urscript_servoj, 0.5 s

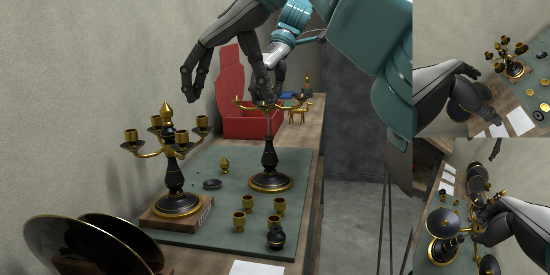R joints 113 36 -108 125 68 -41 44, 412 -15 233, 5 8 -100, 53 85 9, 21, tips 15 29 124, 21 66 125, 4 64 125. L joints 61 67 -27 135 69 -100 52, 418 298 312, 0 0 -100, -100 0 0, 96, tips 15 12 123, 21 -106 124, 4 -106 125. Torso joints 318. Camera 268 810 408, 34 -89 -30, -94 -33 -8
servoj([1.9772, 0.6240, -1.8828, 2.1800, 1.1843, -0.7153, 0.7700]) # right
rq_move(199) # right
set_thumb([0.015, 0.029, 0.124]) # right
set_index([0.021, 0.066, 0.125]) # right
set_middle([0.004, 0.064, 0.125]) # right
servoj([1.0666, 1.1722, -0.4681, 2.3543, 1.2025, -1.7403, 0.9037]) # left
rq_move(0) # left
set_thumb([0.015, 0.012, 0.123]) # left
set_index([0.021, -0.106, 0.124]) # left
set_middle([0.004, -0.106, 0.125]) # left
set_torso([0.318])

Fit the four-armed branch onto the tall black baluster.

servoj([1.9142, 0.6203, -1.8973, 2.1775, 1.0913, -0.7090, 0.8040]) # right
rq_move(239) # right
set_thumb([0.018, 0.056, 0.114]) # right
set_index([0.020, 0.048, 0.119]) # right
set_middle([0.005, 0.054, 0.121]) # right
